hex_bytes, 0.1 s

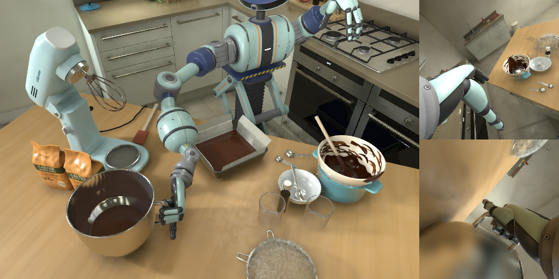R -176 669 430, -82 0 -58, 57 14 -81, 0, tips 67 96 78, 23 46 56, 5 45 52, -13 42 47. L 403 385 950, 0 100 0, -54 0 84, 96, tips 15 12 123, 21 -106 124, 4 -106 125, -13 -107 122. Camera 780, -2 66 75, 100 3 0

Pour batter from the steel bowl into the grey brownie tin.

8088017FE8007F9816FFC8008008008038B38F47FA8C192E7FB89391D800800800800800800000800800800800800800800800800800800800
